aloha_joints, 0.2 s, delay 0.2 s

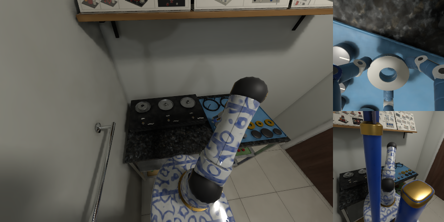R joints 37 41 -5 100 5 39 -33, 424 -318 50, 0 -1 -100, 98 -20 0, 59, tips 0 -38 146, 32 18 146, -32 18 146. Torso joints 580. Base. Camera 17 140 761, 64 -8 -76, -13 -99 0
[0.647, 0.719, -0.090, 1.743, 0.084, 0.675, -0.580, 0.41, 0.000, -0.038, 0.146, 0.032, 0.018, 0.146, -0.032, 0.018, 0.146, 0.580, 0.000, 0.000, 0.000]

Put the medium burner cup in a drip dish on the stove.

[0.500, 0.654, -0.100, 1.604, 0.068, 0.883, -0.423, 0.31, 0.000, -0.026, 0.143, 0.018, 0.010, 0.141, -0.017, 0.010, 0.142, 0.580, 0.000, 0.000, 0.000]
